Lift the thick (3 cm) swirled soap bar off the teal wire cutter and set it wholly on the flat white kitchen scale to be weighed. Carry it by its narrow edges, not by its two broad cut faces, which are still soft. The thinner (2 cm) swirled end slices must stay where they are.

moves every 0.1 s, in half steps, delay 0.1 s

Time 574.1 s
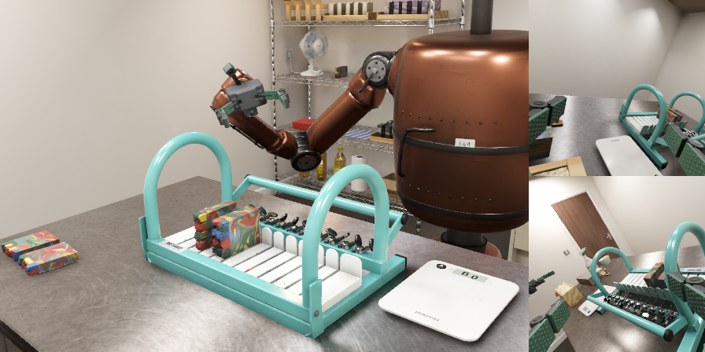C518 R493561566519513403404525485138e528614670 L631560440404507474474496596138e725615512

hold
R500496494504496504500
R498492482510492510500
R496482460517486514500
R492472437523480519500
R488466417527476524500
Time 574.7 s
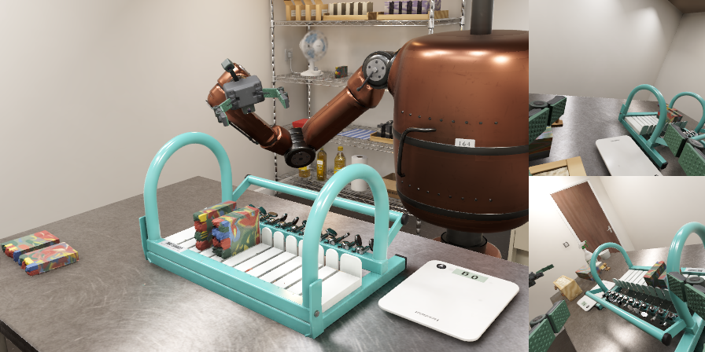C518 R493559562523519405404522481138e523610669 L631560440404507474474496596138e725615512

R487464404530476526500
R487468396532476528500
R485472391532476528500e407382391
R484480390532476528500e423388378
R482488389530476526500
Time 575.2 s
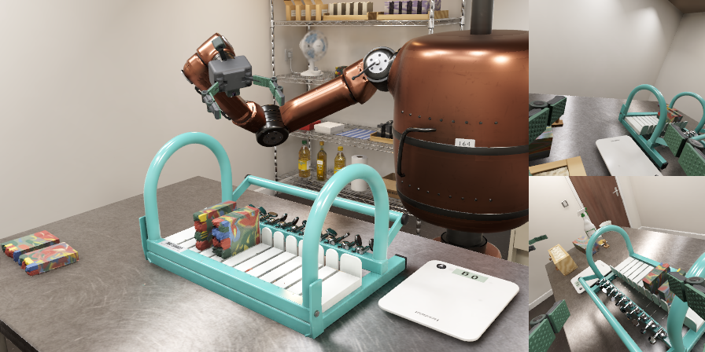C518 R490553542534543416406510467138e501588653 L631560440404507474474496596138e725615512

R482500389530476526500
R482510389530476526500
R482522391530476529500
R482534394530476529500
R484546398530476529500
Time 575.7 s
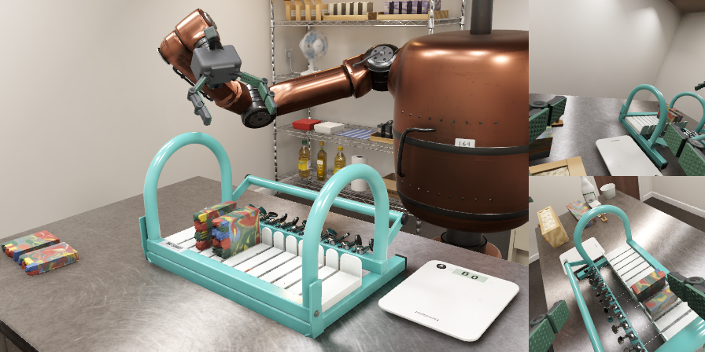C518 R486554520538565434412503452138e492567627 L631560440404507474474496596138e725615512

R484558404529476528500
R484572410529476528500
R486586417529474528500
R487602424532474528500
R489614431530474529500
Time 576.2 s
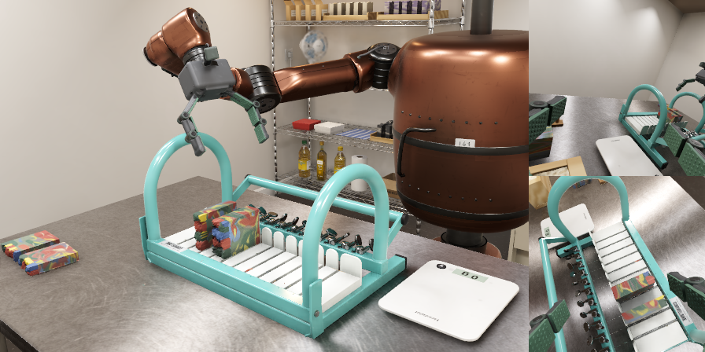C518 R482567502534583456422499437138e494552602 L631560440404507474474496596138e725615512

R492612445529478528500
R495598462525482524500
R500570477517486517500
hold
hold
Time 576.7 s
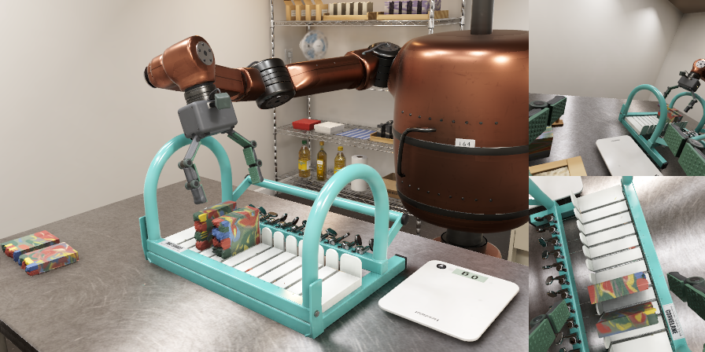C518 R481586493526594477432500427138e502546584 L631560440404507474474496596138e725615512

hold
R500502500
hold
R500508500
R504534496
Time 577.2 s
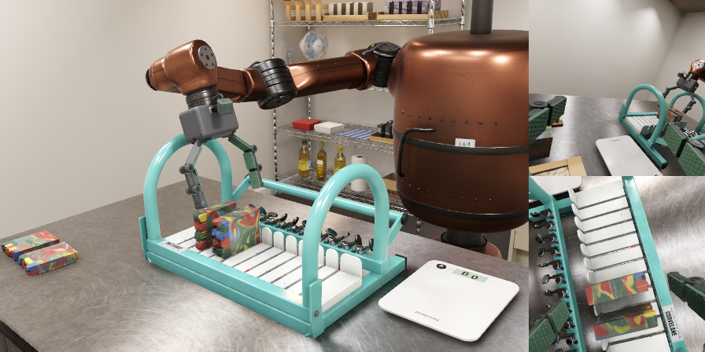C518 R481587492525594478433500426138e503546582 L631560440404507474474496596138e725615512

R508560491
R511574488
R508566489
R506542494
hold
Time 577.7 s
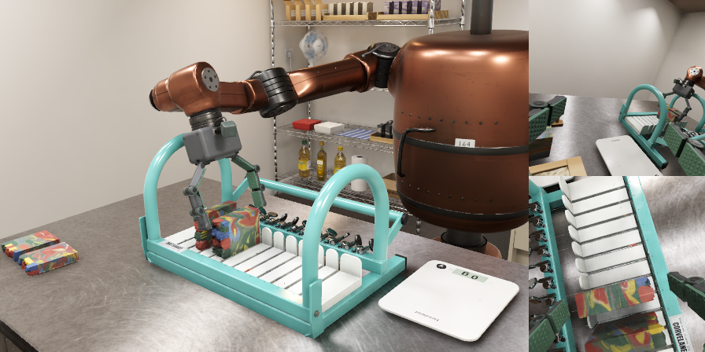C518 R482598491525594478433500426138e503552582 L631560440404507474474496596138e725615512

hold
hold
hold
R500500500500500500461
hold
hold
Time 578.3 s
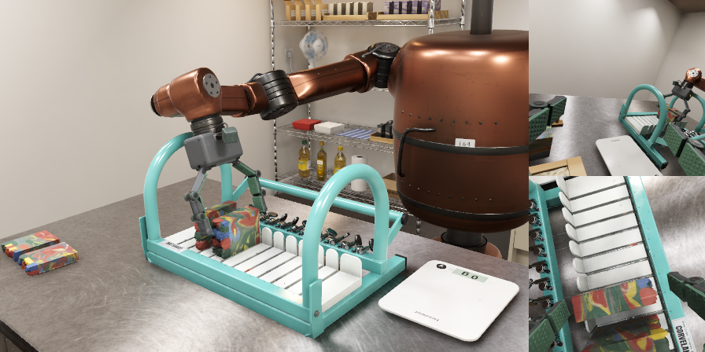C518 R482600490525594477433500426138e503553582 L631560440404507474474496596138e725615512

hold
hold
hold
hold
hold
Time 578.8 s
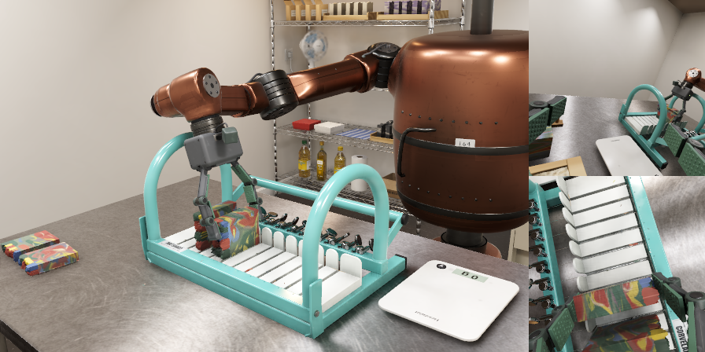C518 R482600490525594478433500426104e503553582 L631560440404507474474496596138e725615512

hold
R500498500500500500493
R500494500500500500504
R500474500
R500450500
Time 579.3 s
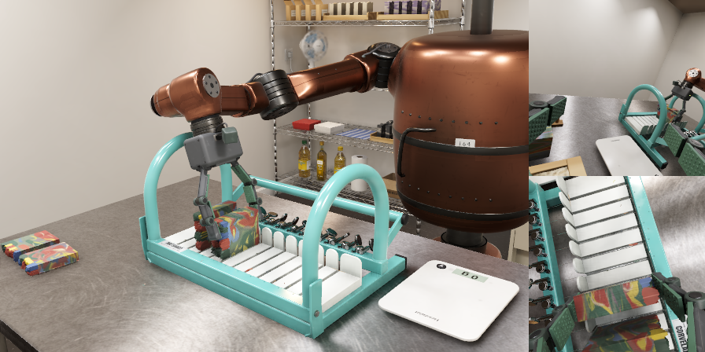C518 R482600490525594478433500426104e504553582 L631560440404507474474496596138e725615512

R501424501
R501414501
R501434501
hold
hold
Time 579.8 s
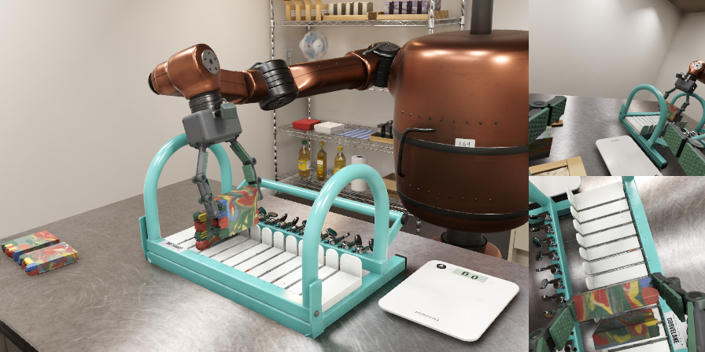C518 R482588490525594477433500426104e504546581 L631560440404507474474496596138e725615512

hold
R503492500
R517468494497500497500
R532442487496500496500e506488494
R556414476491500492500
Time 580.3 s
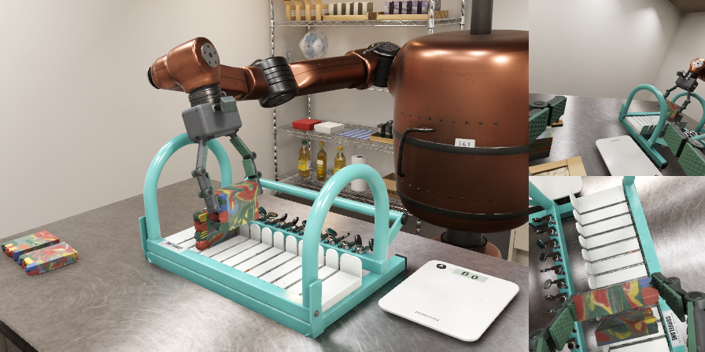C518 R483586490525594477433500426104e504545580 L631560440404507474474496596138e725615512

R574398469487500488500
R590392464484500482500
R597392463483500481500
R601396461481500479500
R602398460481502479500
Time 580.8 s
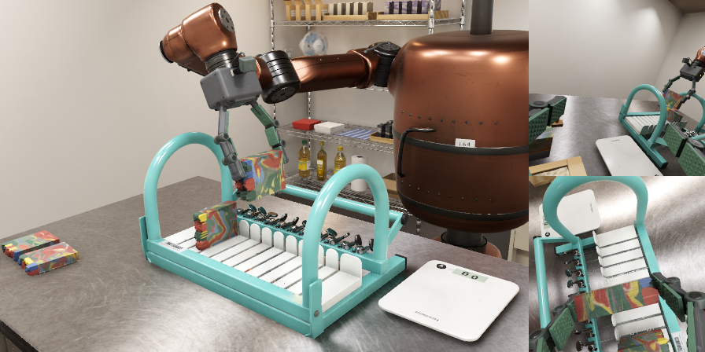C518 R497567484533589470432500426104e505541578 L631560440404507474474496596138e725615512

R605402457481504479500
R609406455480508478500
R614414454481512479500e517518480
R618422452481516482500
R623436449484522485500
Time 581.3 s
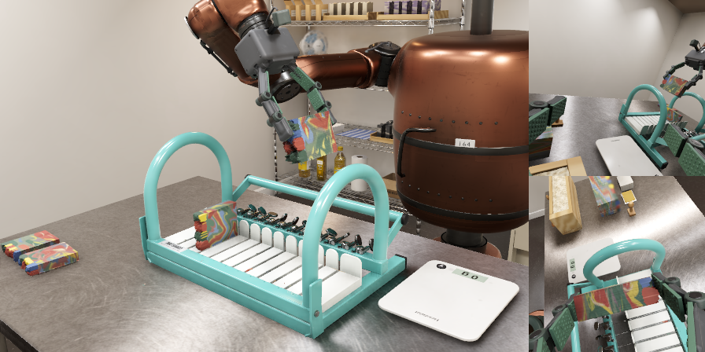C518 R518548475543579457429500429104e507541575 L631560440404507474474496596138e725615512

R626450447486528486500
R632472446490534490500
R631498448494538494500
R625532451500542500500e530524468
R614560454506542503500
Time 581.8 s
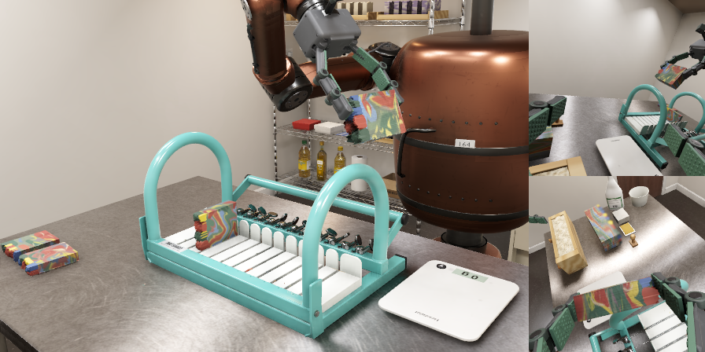C518 R543539464538572442417500445104e511545570 L631560440404507474474496596138e725615512

R600588460514540505500
R584606467523538508500
R570620473530534509500
R560628478534530511500
R549634483537526511500
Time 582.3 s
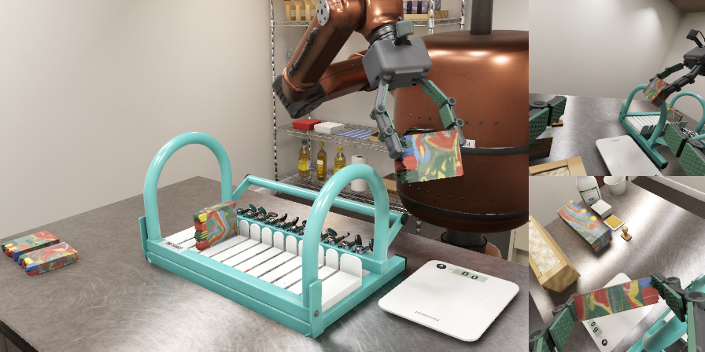C518 R563557456519579442405500470104e520548562 L631560440404507474474496596138e725615512

R541638486536524509500e570518451
R534640491533520506500
R530640492528518505500
R523632494521512504500
R518618495514508503500
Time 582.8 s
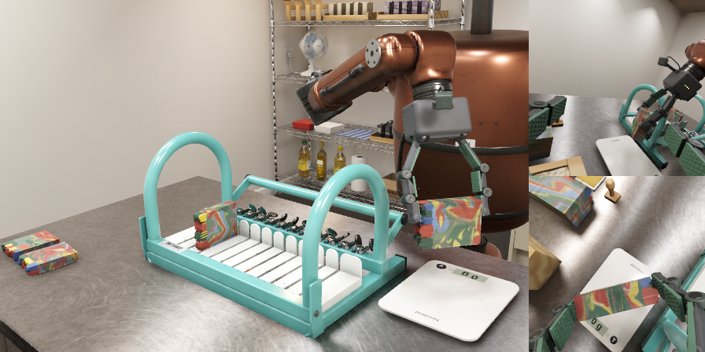C518 R572585452506592461401500486104e533551553 L631560440404507474474496596138e725615512

R511594497
R506570500
R504540501
hold
hold
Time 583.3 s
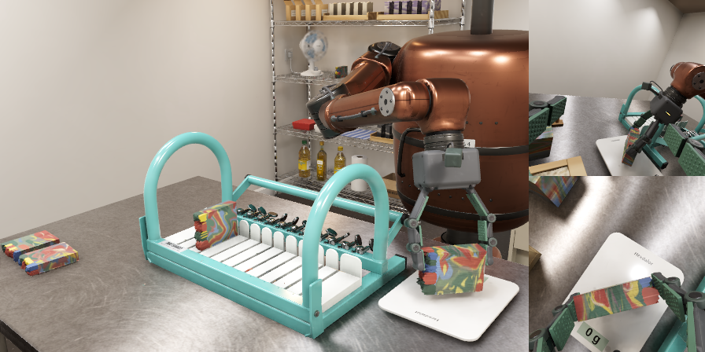C518 R574604451503594467401500489104e537559551 L631560440404507474474496596138e725615512

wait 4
R499496501
hold
hold
R499498501
R499504501
R499508501
R500514503
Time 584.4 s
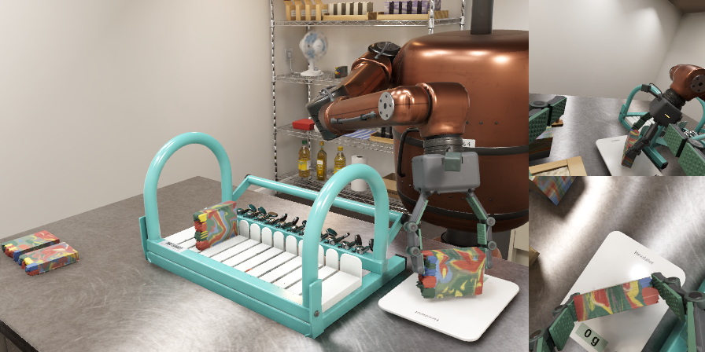C518 R574605451504594467401500489104e537559551 L631560440404507474474496596138e725615512

R500514503
R500514503
R500510503
hold
R499498501
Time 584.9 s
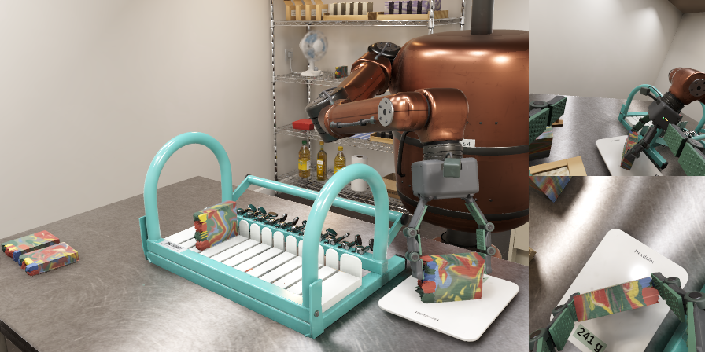C518 R574607451504594467401500489104e537560552 L631560440404507474474496596138e725615512

hold
hold
hold
hold
hold
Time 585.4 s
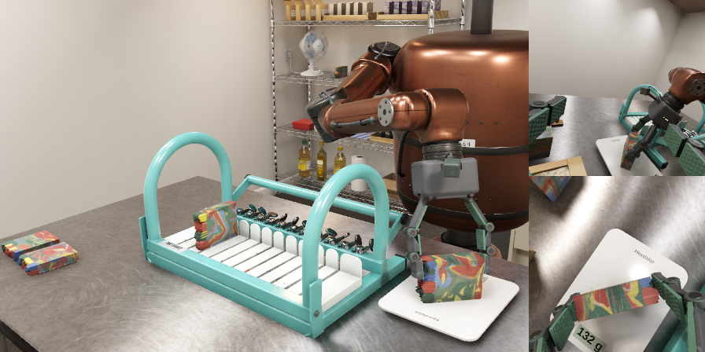C518 R574607451504594467401500489104e537560552 L631560440404507474474496596138e725615512

R501500501500500500526
hold
hold
hold
hold
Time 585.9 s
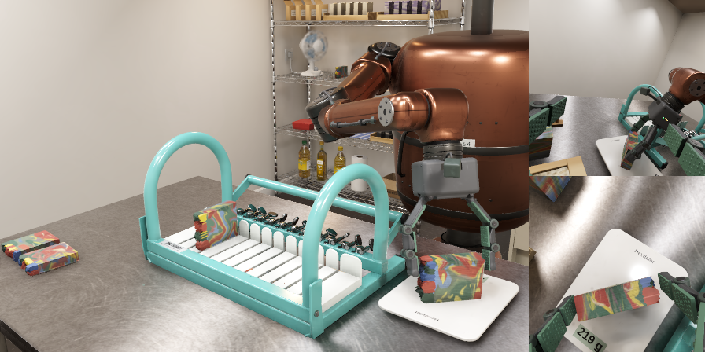C518 R574607451504594467401500489124e537560552 L631560440404507474474496596138e725615512

hold
R500486503
R499458510
R498422517
R496388524
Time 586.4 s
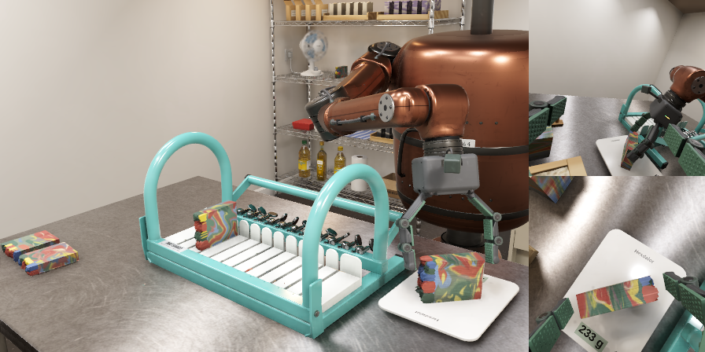C518 R574604452504594467401500489130e537560552 L631560440404507474474496596138e725615512

R496370527
R495368528
R498388526
R498426517
hold
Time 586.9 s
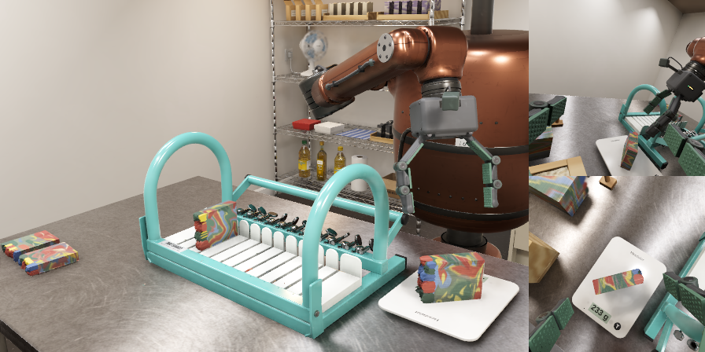C518 R573580457504594466401500489130e533547552 L631560440404507474474496596138e725615512

hold
hold
hold
hold
R501500501
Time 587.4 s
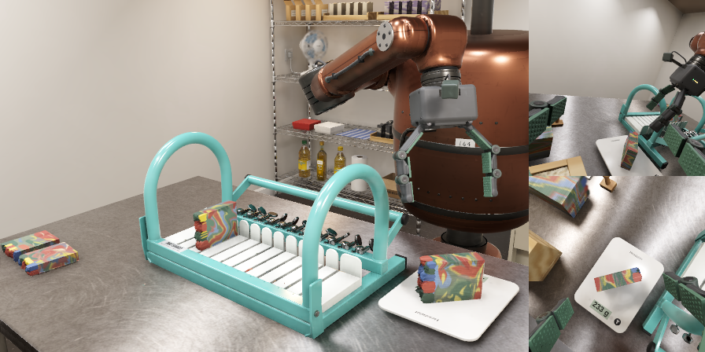C518 R573578458504594467401500489130e533545552 L631560440404507474474496596138e725615512

hold
hold
hold
hold
hold
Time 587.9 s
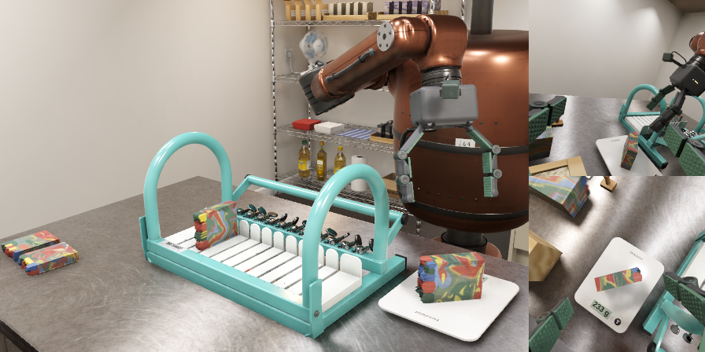C518 R573578458504594467401500489130e533545552 L631560440404507474474496596138e725615512

done
